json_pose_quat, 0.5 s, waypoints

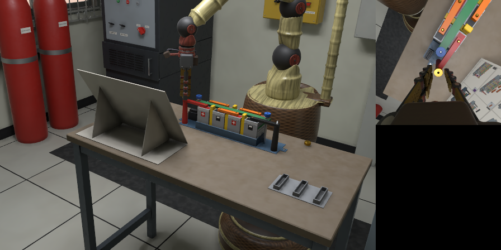R 432 -317 140, 0 -1 -100, 87 49 -1, 34. Base. Camera 1799 413 713, -80 -42 -42, -47 88 2
{"arm": {"position": [0.432, -0.317, 0.140], "rotation": [0.002, 0.507, 0.862, -0.006], "gripper": 0.034}, "base": [0.000, 0.000, 0.000]}

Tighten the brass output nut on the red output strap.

{"arm": {"position": [0.433, -0.317, 0.141], "rotation": [0.003, 0.692, 0.722, -0.003], "gripper": 0.013}}
